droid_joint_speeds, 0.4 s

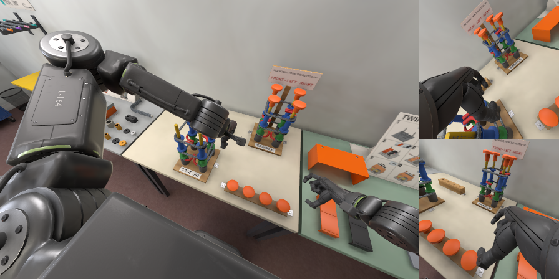R joints 82 83 -110 133 49 -27 70, 402 -203 163, -6 48 -88, 99 14 0, 38, tips 13 5 95, 13 74 96, 6 37 62, -9 34 55, -18 33 50. L joints 111 43 -113 137 55 -71 99, 430 90 258, 1 -6 -100, -100 8 -2, 21, tips 13 -16 91, 14 -63 91, 5 -37 62, -8 -33 55, -18 -32 50. Torso joints 798. Base. Camera 123 29 642, 58 25 -78, 40 -92 0

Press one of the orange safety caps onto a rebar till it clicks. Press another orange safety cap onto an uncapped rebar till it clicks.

[-0.31, -0.21, -0.03, 0.02, -0.83, -0.30, 0.46, 0.53, 0.000, 0.000, 0.000, 0.000, 0.000, 0.000, 0.000, 0.000, 0.000, 0.000, 0.000, 0.000, 0.000, 0.000, 0.000, -0.37, -0.69, -0.31, -0.14, -0.56, -0.09, 0.71, 0.74, 0.000, 0.000, 0.000, 0.000, 0.000, 0.000, 0.000, 0.000, 0.000, 0.000, 0.000, 0.000, 0.000, 0.000, 0.000, -0.002, 0.000, 0.000, 0.000]
